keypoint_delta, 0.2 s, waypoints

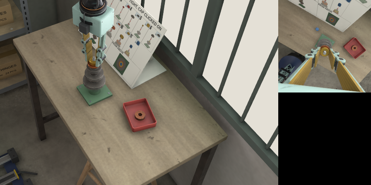R -85 1169 1096, 0 100 0, 84 0 -54, 35. Camera 1379, 6 78 62, 100 -7 0

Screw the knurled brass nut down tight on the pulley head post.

R500500500486500509514500491
